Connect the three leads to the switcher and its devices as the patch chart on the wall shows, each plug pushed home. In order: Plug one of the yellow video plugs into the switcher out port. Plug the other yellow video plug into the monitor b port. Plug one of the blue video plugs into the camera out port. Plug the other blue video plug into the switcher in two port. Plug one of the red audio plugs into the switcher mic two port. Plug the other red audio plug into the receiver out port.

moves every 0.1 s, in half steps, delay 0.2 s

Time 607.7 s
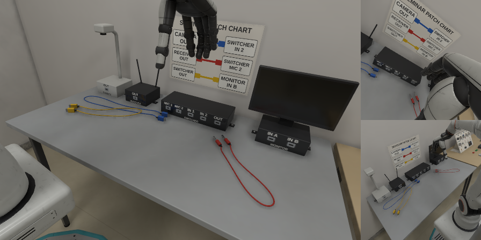C531 R500533388500600500557500582136t521485675i530648677m506649678r482650673l460647646e391467317

hold
Ri499500500m500497500
Ri497500500m500473498r500485502l500497502
Ri494500500m501438479r501441491l502469509
Ri493500499m502424446r502417458l509424494
Rm503446440r503431425l510414454
Rm502478458r502469435l506447436
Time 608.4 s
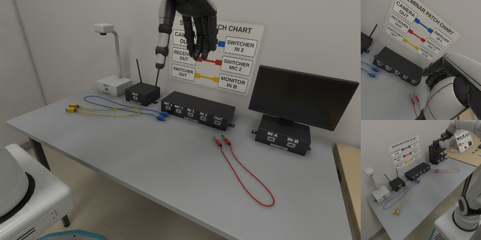C531 R500533388500600500557500582118t521484675i525648677m506599665r483606670l462625654e391467317

Rl501487452
R500500500m500498491r501500492l499502479
Rm500500493r501500497l501500495
R500502500m500500495l501500497
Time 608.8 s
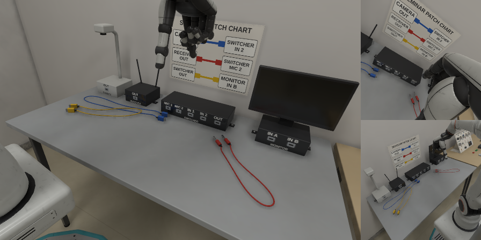C531 R500533388500600500557500582097t521484675i522643678m509562612r485557596l469555591e391467317

R498512499l501500497e500514500
R498528499l501501498e500530500
R500540500l501501499e500542500
R501548498e500542500
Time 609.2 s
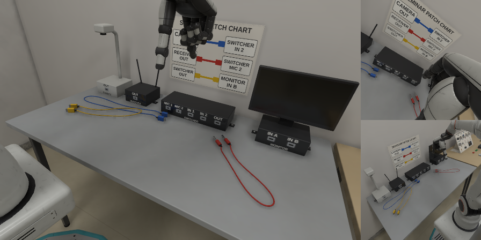C531 R500535388500600500556500583097t521484675i522643678m509562605r486557594l470555585e391470317

R501550498e500540500
R500546500e500540500
R500540500e500540500
R498540499e498542499
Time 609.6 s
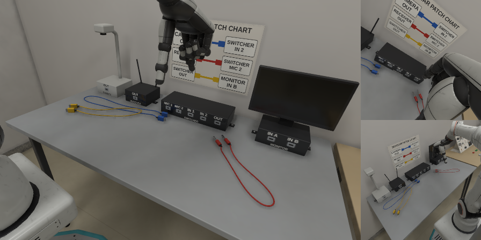C531 R500545388500600500556500583097t521484675i522643678m509562605r486557594l470556585e391479317

R498540499e498542499
R500538500e500540500
R501536498e500540500
R501540498e500542500
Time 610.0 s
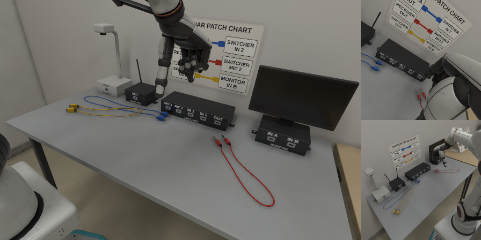C531 R500554388500600500556500583097t521484675i522643678m509562605r486557594l470556585e391488317

R500542500e500542500
R500540500e500540500
R498534499e498540499
R498524499e498540499
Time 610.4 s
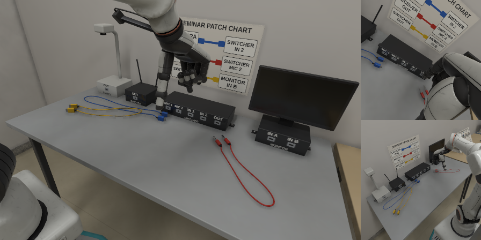C531 R500563388500600500556500583097t521484675i522643678m509562605r486557594l470556585e391497317

R500512500
hold
hold
hold
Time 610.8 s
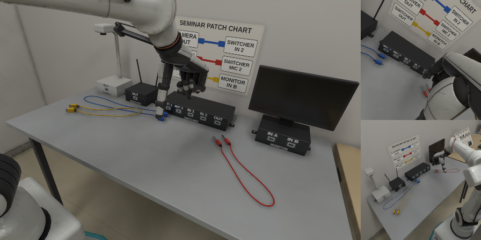C531 R500568388500600500556500583097t521484675i522643678m509562605r486557594l470556585e391502317

hold
R481504509500496500500t500501500i499500500
R463508520502494501500t500507501i500495500
R450510529502492501500t500512501i500490500
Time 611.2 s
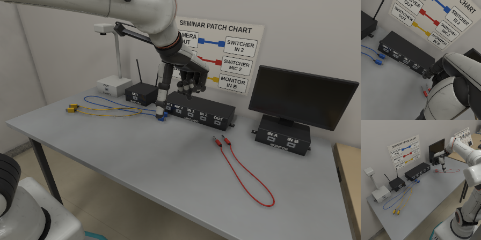C531 R499568389500600500556500583096t521485675i522643678m509562605r486557594l470556585e391502317

R445514532502490501500t500515501i500489500
R442514533504488501500t500513500i500490499
R440514534504486501500t500513500i500489500
R440514534503486503500t500513500i500489500
